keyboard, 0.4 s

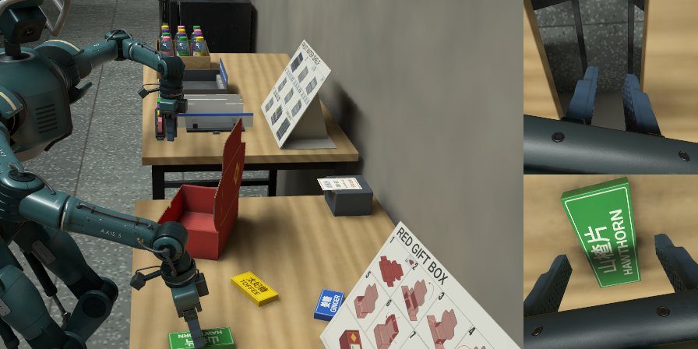R -99 860 1160, 22 97 5, -23 1 97, 84. L -239 753 1961, 0 100 -1, 13 1 99, 26. Base. Camera 1682, 2 41 91, 100 -4 0

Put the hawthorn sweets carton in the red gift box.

R> d7 f21 w2
